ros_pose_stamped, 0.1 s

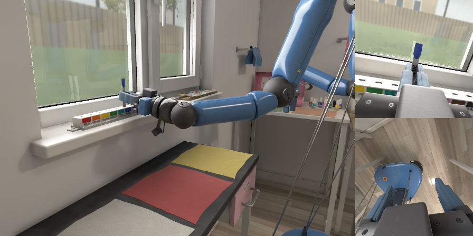R 333 -248 905, 1 5 -100, 6 -100 -5, 87. L 488 670 1049, 94 29 18, 29 -96 1, 11. Base. Camera -218 1093 1163, 71 -66 -23, -68 -73 0
right_pose: {position: {x: 0.3327, y: -0.2475, z: 0.9055}, orientation: {x: -0.999, y: -0.030, z: -0.004, w: 0.024}}
right_gripper: {position: 0.0870}
left_pose: {position: {x: 0.4883, y: 0.6695, z: 1.0486}, orientation: {x: -0.633, y: -0.096, z: -0.760, w: 0.111}}
left_gripper: {position: 0.0112}
base: {forward: 0.0000, left: 0.0000, turn_left: 0.000}

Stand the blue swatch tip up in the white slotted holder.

right_pose: {position: {x: 0.3326, y: -0.2478, z: 0.9055}, orientation: {x: -0.999, y: -0.030, z: -0.004, w: 0.025}}
left_pose: {position: {x: 0.4884, y: 0.6696, z: 1.0432}, orientation: {x: -0.633, y: -0.096, z: -0.760, w: 0.111}}
left_gripper: {position: 0.0087}
